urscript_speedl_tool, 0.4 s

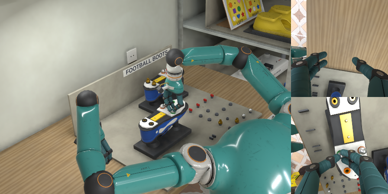R 70 902 1447, -4 100 4, -62 -5 79, 0, tips 0 -6 142, 12 10 146, -12 12 146. L -220 900 1137, 1 100 1, -82 0 58, 62, tips 0 40 145, 12 -39 146, -12 -39 147. Base. Camera 1076, -3 50 86, 100 5 0

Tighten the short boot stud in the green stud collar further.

speedl(in_tool([0.000, 0.001, 0.000, 0.01, 0.01, -0.11]), a=5) # right
rq_move(254) # right
set_thumb([0.000, -0.032, 0.013]) # right
set_index([0.000, 0.038, 0.016]) # right
set_middle([0.000, 0.049, 0.023]) # right
speedl(in_tool([0.000, 0.000, 0.000, 0.00, 0.00, 0.00]), a=5) # left
rq_move(128) # left
set_thumb([0.000, 0.000, 0.000]) # left
set_index([0.000, 0.000, 0.000]) # left
set_middle([0.000, 0.000, 0.000]) # left
set_base([0.000, 0.000, 0.000])
